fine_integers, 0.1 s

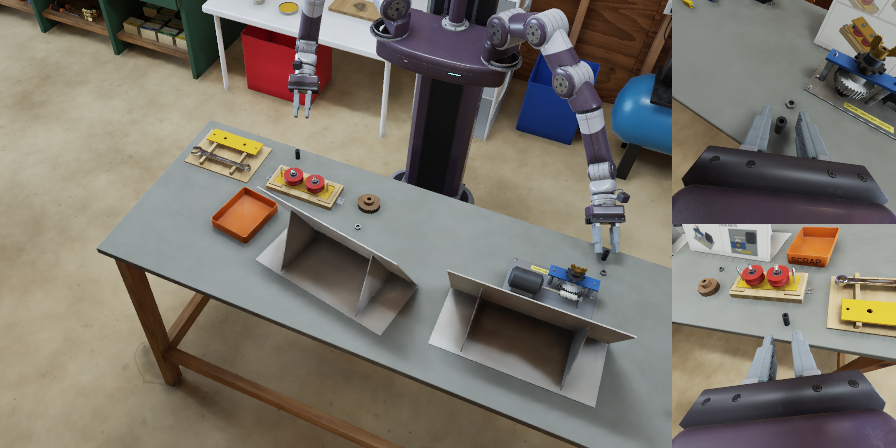R 408 -346 104, 76 26 -59, 33 -94 1, 25. L 507 652 41, 77 35 -54, 42 -91 0, 36. Base. Camera 1849 408 1452, -60 -26 -76, -41 91 1
40805,-34604,10435,-26424,-4614,-13362,2475,50746,65232,4056,-25269,-5499,-13902,3582,0,0,0

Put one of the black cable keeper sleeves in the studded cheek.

40814,-34603,10431,-26412,-4605,-13361,2475,50749,65244,4026,-25293,-5504,-13882,3582,0,-4,0
